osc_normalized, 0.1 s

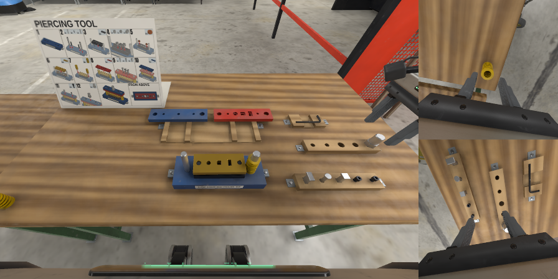R 362 -410 1011, 0 -1 -100, 100 1 0, 62. L 232 532 950, 0 0 -100, -100 -1 0, 47. Base. Head 0 52. Camera 115 0 1284, 62 0 -79, 0 -100 0

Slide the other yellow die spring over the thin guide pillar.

[0.000, 0.000, 0.000, 0.000, 0.000, 0.000, -0.13, 0.001, -0.004, -0.051, 0.000, 0.000, 0.000, 0.14, 0.000, 0.000, 0.000, 0.000, 0.000]
